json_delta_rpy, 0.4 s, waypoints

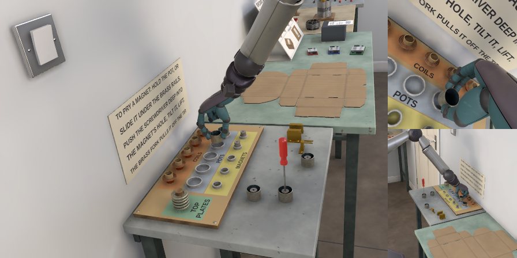R 692 -96 43, 0 0 -100, 100 9 0, 26, tips 15 26 124, 24 66 125, 7 68 125, -10 43 56, -22 42 51. Base. Camera 242 772 554, 46 -77 -44, -88 -44 -15

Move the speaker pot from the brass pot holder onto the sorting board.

{"arm": {"position": {"x": -0.1, "y": 2.6, "z": -3.4}, "rotation": {"roll": -0.6, "pitch": 7.6, "yaw": 0.2}, "grip": 0.12, "thumb": {"thumb_x": 0.5, "thumb_y": 10.0, "thumb_z": -2.1}, "index": {"index_x": -0.9, "index_y": -5.0, "index_z": -1.1}, "middle": {"middle_x": -0.8, "middle_y": -3.9, "middle_z": -1.1}, "ring": {"ring_x": -0.1, "ring_y": 0.3, "ring_z": -0.2}, "little": {"little_x": 0.7, "little_y": -0.8, "little_z": 0.9}}, "base": {"forward": 0.2, "left": 0.0, "turn_left": 0.0}}
